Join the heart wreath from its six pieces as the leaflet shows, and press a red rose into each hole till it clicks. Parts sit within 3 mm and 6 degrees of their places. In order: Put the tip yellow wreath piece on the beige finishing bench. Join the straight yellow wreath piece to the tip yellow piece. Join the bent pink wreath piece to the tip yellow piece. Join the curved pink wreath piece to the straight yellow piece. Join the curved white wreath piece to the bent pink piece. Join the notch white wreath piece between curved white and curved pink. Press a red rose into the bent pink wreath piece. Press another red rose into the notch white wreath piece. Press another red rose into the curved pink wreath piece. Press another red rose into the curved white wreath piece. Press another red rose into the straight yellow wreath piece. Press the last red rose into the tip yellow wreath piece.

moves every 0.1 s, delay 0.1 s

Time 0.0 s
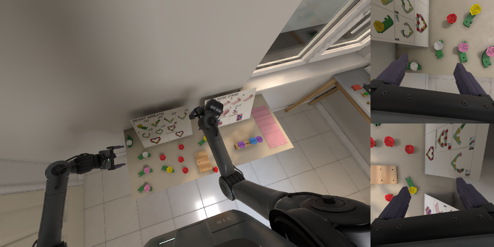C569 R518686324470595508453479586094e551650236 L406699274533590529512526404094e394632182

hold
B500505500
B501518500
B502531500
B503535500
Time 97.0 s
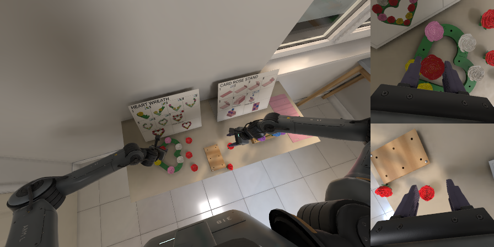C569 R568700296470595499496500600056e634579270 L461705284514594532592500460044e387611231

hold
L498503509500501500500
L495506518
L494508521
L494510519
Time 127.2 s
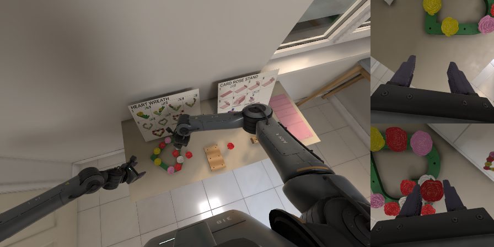C569 R486706294489599506546500589043e564611296 L430700254520596521572500431066e365589205

R483507516
R486510514
R492513507
R498515502
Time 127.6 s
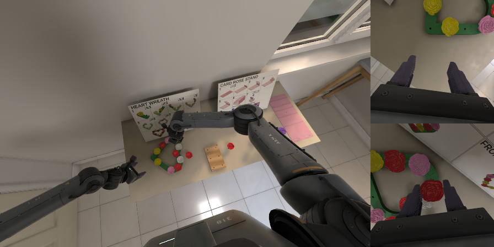C569 R479710300489599505547500588043e556611295 L430700255520596521572500431066e365589205

R500513500
R500509500
R500507500
R500506500
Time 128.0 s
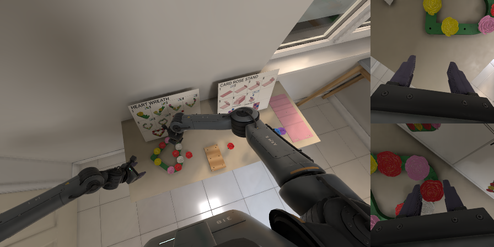C569 R479715300489599506547500588043e554613293 L430700254520596521572500431066e365589205

R500504500
R500503500
hold
hold
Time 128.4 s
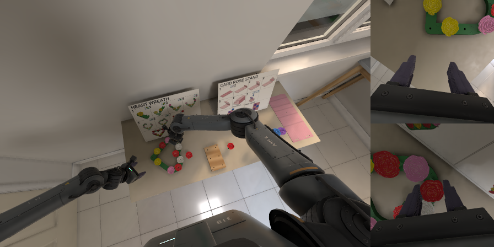C569 R479717300489599506547500588043e553614293 L430700254520596521572500431066e365589205

hold
R500502500
R500505500
R500506500
R500507500
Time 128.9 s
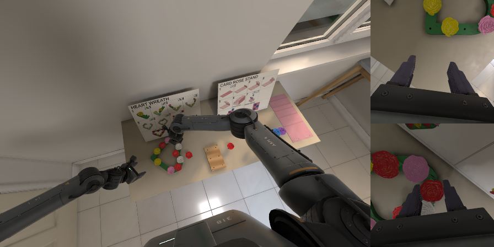C569 R479718300489599505547500588043e553615292 L430700255520596521572500431066e365589205

R500508499
R501508499
R501509499
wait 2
R500503499
R500498499
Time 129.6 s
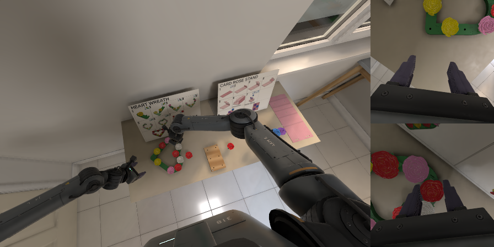C569 R479718300489599505547501588043e553615292 L430700255520596521572500431066e365589205

R500497500
hold
hold
hold
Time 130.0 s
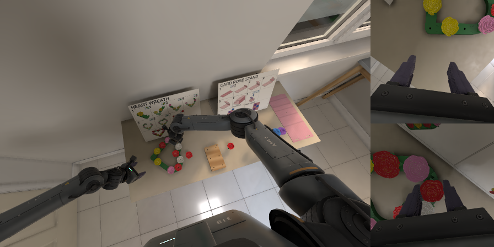C569 R479717300489599506547500588043e553614293 L430700254520596521572500431066e365588205

R500502499
R500503499
R500503500
hold
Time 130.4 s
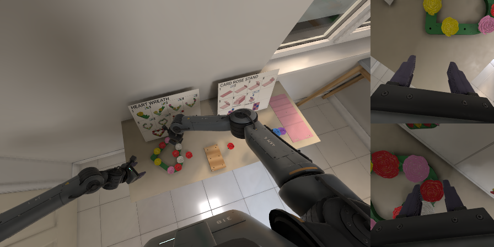C569 R479718300489599505547500588043e553615292 L430700254520596521572500431066e365589205

R500501500
hold
R500501500500499500522
hold
hold
